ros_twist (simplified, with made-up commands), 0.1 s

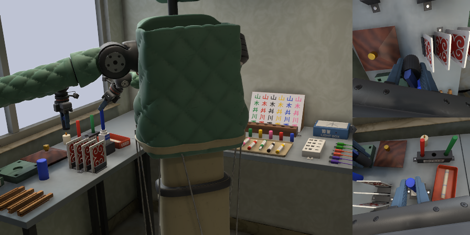R 595 294 255, 32 59 -74, 87 -48 0, 18. L 519 482 207, 0 0 -100, -90 -43 1, 34. Base. Camera -1462 374 771, 93 -22 -28, -24 -97 -5

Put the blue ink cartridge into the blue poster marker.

right_twist: {linear: {x: -0.002, y: 0.001, z: -0.144}, angular: {x: 0.00, y: 0.00, z: 0.00}}
right_gripper: {position: 0.015}
left_twist: {linear: {x: 0.000, y: 0.000, z: 0.000}, angular: {x: 0.00, y: 0.00, z: 0.00}}
left_gripper: {position: 0.025}
cmd_vel: {linear: {x: 0.000, y: 0.000}, angular: {z: 0.00}}
